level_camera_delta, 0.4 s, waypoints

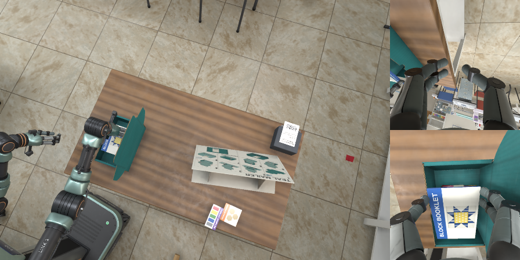R -375 1204 303, 7 98 20, 95 0 -31, 95, tips 0 -58 146, 12 53 147, -12 53 147. L -695 1226 280, 39 86 32, -86 21 46, 25, tips 0 22 145, 12 -21 146, -12 -20 146. Base. Camera 1327, 0 97 24, 100 1 0

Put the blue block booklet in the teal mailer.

R507517498500500500485t500518501i500488500m500488500 L500500500t500500500i500500500m500500500
